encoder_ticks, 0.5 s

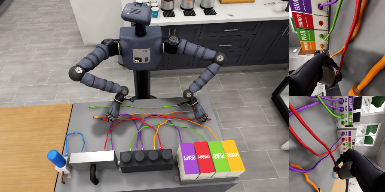R joints 100 33 -130 124 36 -98 80, 479 -251 940, 7 -71 -70, 100 10 0, 0, tips 15 45 122, 15 62 125, 7 45 63, -10 43 56, -22 41 51. L joints 82 66 -121 117 10 -77 61, 483 429 875, 6 71 -71, -100 8 0, 6, tips 15 -31 124, 16 -62 125, 7 -43 74, -10 -41 66, -21 -39 59. Torso joints 724. Base. Camera 1167 -15 2052, -62 2 -79, 5 100 -2
3184,2427,572,3462,2463,934,2958,0,15,45,122,15,62,125,7,45,63,-10,43,56,-22,41,51,2985,2803,667,3377,2162,1168,2745,6,15,-31,124,16,-62,125,7,-43,74,-10,-41,66,-21,-39,59,724,0,0,2048

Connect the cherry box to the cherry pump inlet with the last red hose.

3184,2427,572,3462,2463,934,2958,0,23,87,90,27,10,89,7,45,63,-11,42,56,-21,41,51,2985,2803,667,3377,2162,1168,2744,0,15,-39,124,16,-57,126,7,-43,74,-10,-41,65,-22,-40,59,724,0,0,2048
